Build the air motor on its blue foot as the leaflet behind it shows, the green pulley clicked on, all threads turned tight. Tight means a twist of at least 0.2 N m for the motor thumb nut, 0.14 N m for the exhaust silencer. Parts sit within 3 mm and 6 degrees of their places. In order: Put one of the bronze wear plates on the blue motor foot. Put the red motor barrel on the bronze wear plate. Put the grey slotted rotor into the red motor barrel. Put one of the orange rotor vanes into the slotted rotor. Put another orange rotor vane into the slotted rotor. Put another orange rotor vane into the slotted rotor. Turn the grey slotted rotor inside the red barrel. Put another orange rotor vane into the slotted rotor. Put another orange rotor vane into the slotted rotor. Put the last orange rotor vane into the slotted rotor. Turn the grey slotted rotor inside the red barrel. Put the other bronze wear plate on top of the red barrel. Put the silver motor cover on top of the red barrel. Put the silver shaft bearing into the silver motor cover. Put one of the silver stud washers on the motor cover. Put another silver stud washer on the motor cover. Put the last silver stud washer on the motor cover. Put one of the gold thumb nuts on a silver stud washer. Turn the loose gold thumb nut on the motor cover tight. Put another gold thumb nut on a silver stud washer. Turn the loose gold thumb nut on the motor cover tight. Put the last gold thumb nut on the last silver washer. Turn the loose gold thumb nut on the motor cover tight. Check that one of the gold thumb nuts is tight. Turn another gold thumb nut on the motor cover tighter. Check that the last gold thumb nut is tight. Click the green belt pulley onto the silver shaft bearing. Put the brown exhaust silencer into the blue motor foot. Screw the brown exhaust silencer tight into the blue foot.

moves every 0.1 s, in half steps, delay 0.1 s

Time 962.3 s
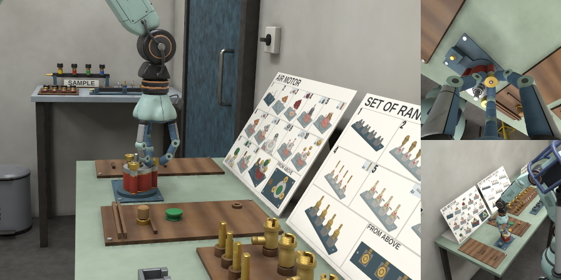C513 R472574522500600500547500412018t500483646i516507646m485509646e418447503

Rt501526484i464490476m525474477
hold
hold
hold
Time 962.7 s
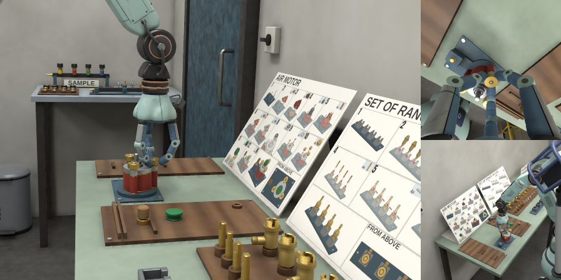C513 R472574522500600500542500409018t500483646i516508646m485509646e418447503

hold
Rt501526484i465490476m524473477
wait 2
R499498498500512500500
R499498498500518500500
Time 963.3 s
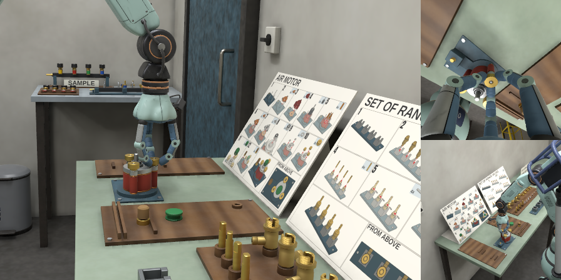C513 R472574522500600500542500409019t500483646i516508646m485509646e418447503

hold
R499498498500506500500
hold
hold
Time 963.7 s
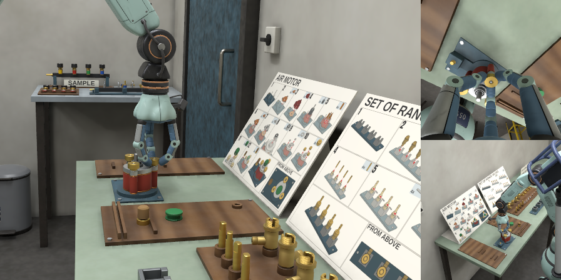C513 R472574522500600500535500406019t500483646i516508646m485509646e418447503

R499496498500482500500t501514493i481493490m515487490
R499496498500466500500t500501500i499500500m501500500
R499496498500476500500t500498500i502501500m498501500
R500498500500492500500t500496500i503502500m497502500
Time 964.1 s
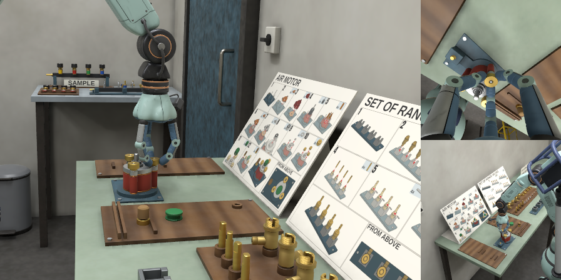C513 R472574522500600500549500413022t500482647i517509647m484509647e418447503

Rt500495499i504502499m496503499
R500500500t500495500i503503500m496503500
Rt500497500i502502500m497502500
hold
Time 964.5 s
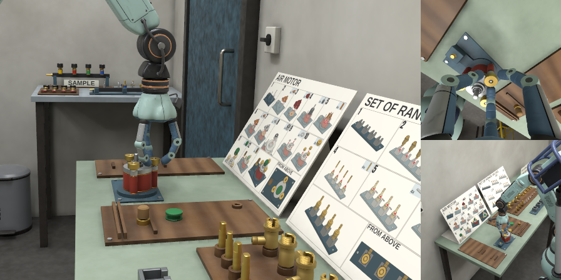C513 R472574522500600500551500414032t500476646i521512646m479512646e418447503

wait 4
R500502500
hold
hold
hold
R500482500
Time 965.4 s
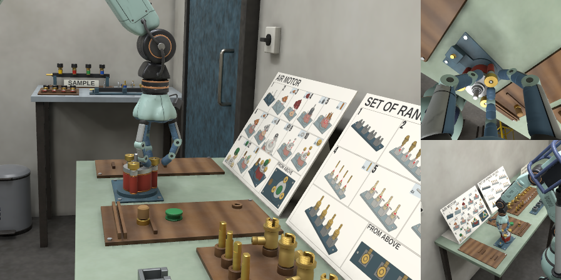C513 R472574522500600500550500414033t500476646i521512646m479512646e418447503

R497462499500494500500
R488450488500470500500
R479450473500444500500
R470470462500424500500
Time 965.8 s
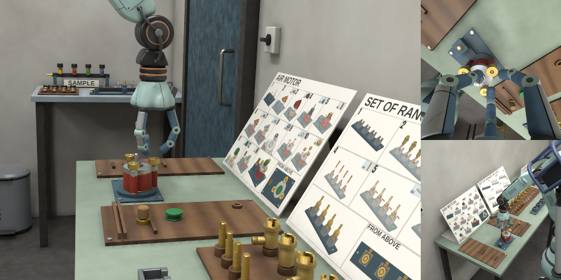C513 R470566520500600500563500423033t500476646i521512646m479512646e413444501

R464494456498412501500
R468524463498422501500
R476546472500438500500
R489548486500466500500
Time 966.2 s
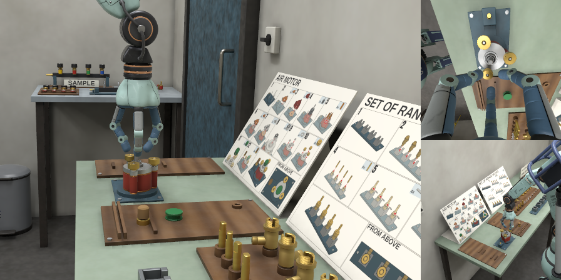C513 R463567511500600500596500471033t500476646i521512646m479512646e406440497

R497538495
R499522498500498500500
R500506500
hold
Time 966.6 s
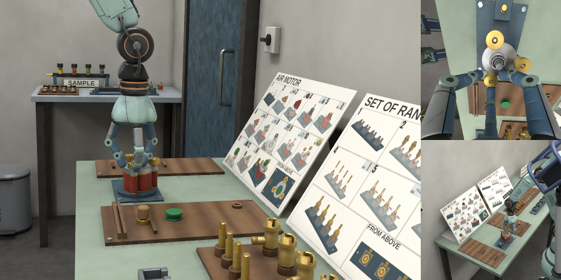C513 R462574510500600500598500481033t500476646i521512646m479512646e411442498

hold
Rt500509500i492496500m508495500
Rt500507497i491495496m509495496
Rt500503500i497499500m502498500
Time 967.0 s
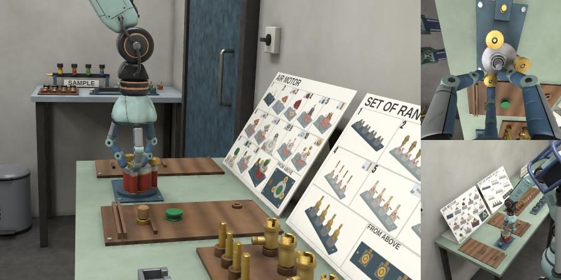C513 R462574510500600500598500481025t500480646i518510646m482510646e411442498

Rt500503499i497498499m503498499
R500500500t500515494i482490491m517490491
Rt500526486i470483478m530483479
Rt500529481i466480471m534480472
Rt500528482i466481472
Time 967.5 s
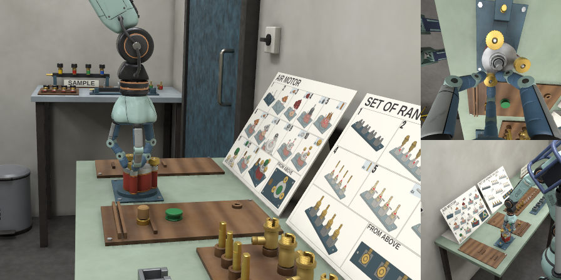C513 R462574510500600500598500481019t500483645i515508645m486509645e411443498

R500500500498504501500
R500500500498510501500m532480473
R500500500500516500500
R500500500500518500500
R500500500500518500500
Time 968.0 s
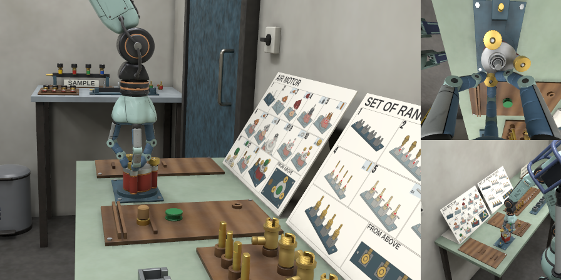C513 R462574510500600500597500474018t500483645i516508645m486510645e411443498

R501500502500518500500
R501500502500518500500i464483472m530477474
R501500502500518500500
R501500502499518498500i463485473m528476474
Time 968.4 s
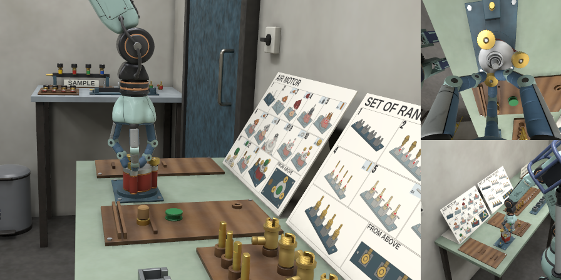C513 R462574510500600500593500462019t500483645i517506645m488511645e411443498

R501500502499518498500
R501500502500518500500i463487472m528474473
R500500500500518500500
R500500500500518500500
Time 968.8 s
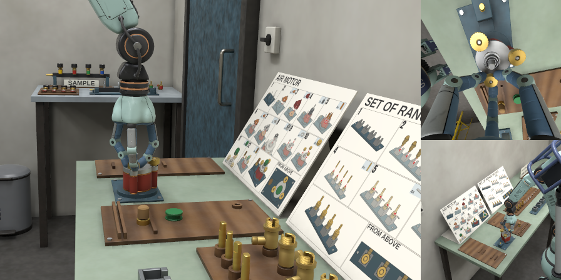C513 R462574510500600499587499450018t500483645i516505645m488513645e411443498

R500500500500518500500i463490473m527471473
R500500500500518500500
R500500500500518500500i462492473m526469473
R500500500500514500500
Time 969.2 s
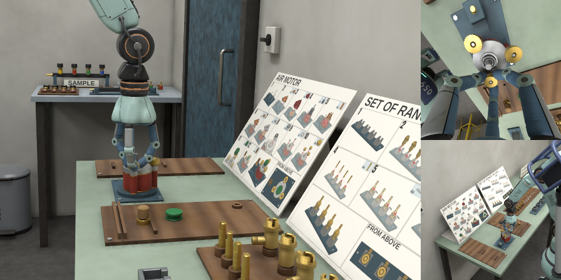C513 R462574510500600499580499440018t500483645i517503645m489514645e411443498

R499500498500508500500t501527483i462493473m525468472
hold
Rt501527483i461494474m524467472
hold
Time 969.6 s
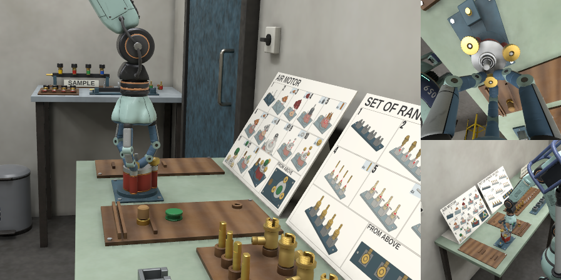C513 R462574510500600499576499435018t500483645i516504645m489513645e411443498

R499500498500504500500
R499500498500508500500t501528483i461495474m524466472
R499500498500512500500t501528482i461496473m524465471
R499500498500512500500t501528482i461496474
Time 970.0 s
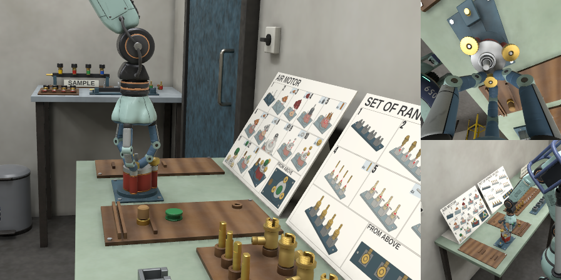C513 R462574510500600499575499433018t500483645i516504645m488513645e411443498

R499500498500510500500t501528483m524465471
Rt501528482i469485476
Rt501529481i495481492m526479476
Rt500525485i502486500m526503486
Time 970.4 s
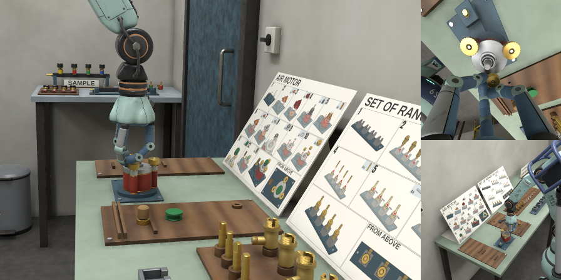C513 R461574511500600499570500429015t500486644i485506628m490488636e411443498

Rt500523487i502488500m525504488
R507498496500490500500t500520488i500495499m521500489
R509498495500472500500t500509494i510501506m509505498
R509498495502468499500t500497499i524509512m493514506
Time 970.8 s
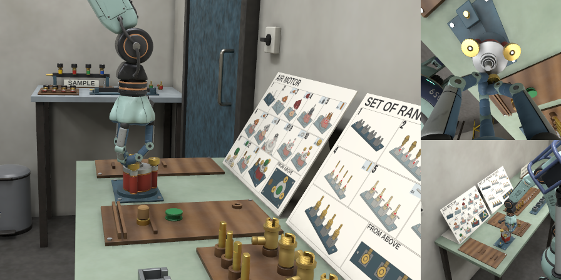C513 R461574511499600499572500431010t500487645i489504633m491489638e411443499

Rt500490501i529513513m486519508
R507502496499494498500t500491501i530514513m484522509
Rt500492501i531513512m485521507
Rt500497501i532513512m495513503
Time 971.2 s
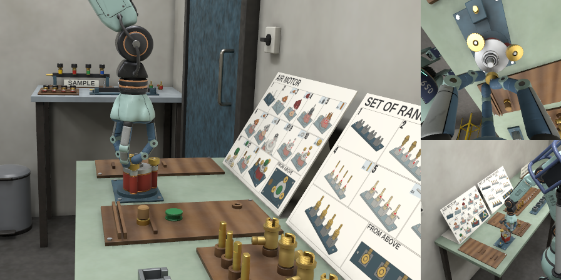C513 R462573510500600499581500441016t500478646i502506637m480503645e411442498

Ri534513512m502505500
Ri536513512m504500499
R504510502i539514512
Ri541515512m502498500
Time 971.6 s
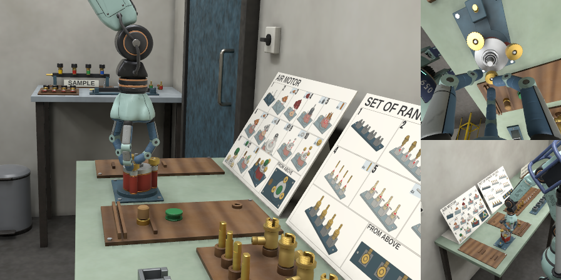C513 R462573510500600499581499442026t500475647i508508639m477514647e410442498

Ri544516512
R506512506501474502500i546516511
R506514506501428502500i547516510
R509514506500422500500i548516509
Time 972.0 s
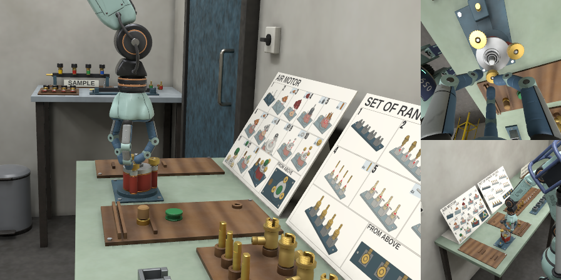C513 R461572509500600499585499448026t500475647i510509640m479513647e410442498

R505516509500458500500i549516509
Ri546516508
Ri546516507
R501518506
